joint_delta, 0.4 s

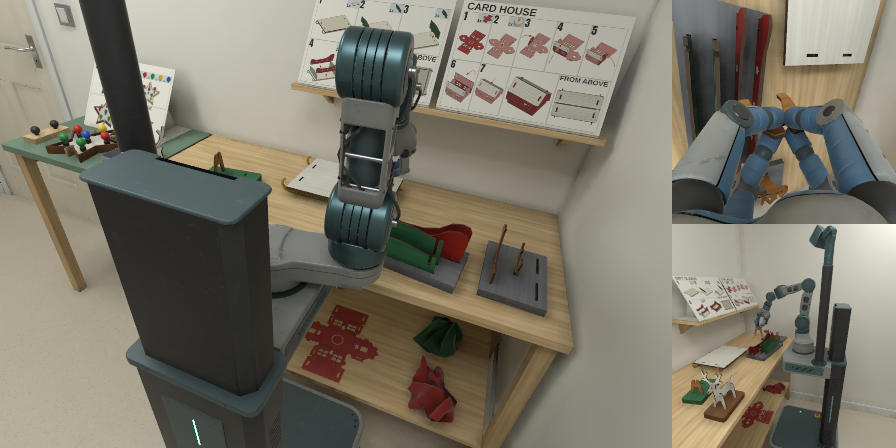R joints 76 -81 -14 129 1 41 46, 452 -136 1037, 41 2 -91, 68 -68 29, 8, tips 0 -12 158, 13 0 157, 0 15 157, -15 0 158. Torso joints 588. Base. Camera -475 -316 1487, 78 27 -57, 37 -93 6

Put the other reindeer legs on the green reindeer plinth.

R355404505511618494632492t500513493i484499490m498482490r520500489 B500500500
